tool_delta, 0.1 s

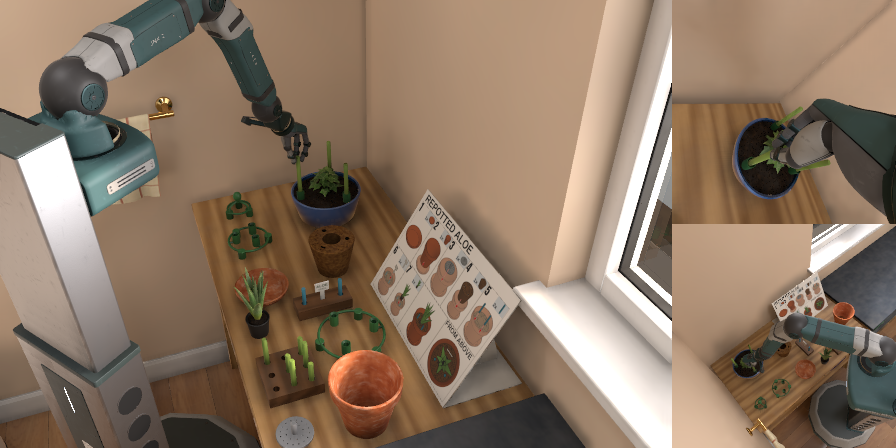R -145 953 1601, 1 100 -1, 57 0 82, 3, tips 15 37 125, 21 52 126, 4 57 126. Base. Camera 1164, -2 60 80, 100 3 0

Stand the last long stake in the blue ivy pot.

R500500514500500500497t500504499i500498499m500497499
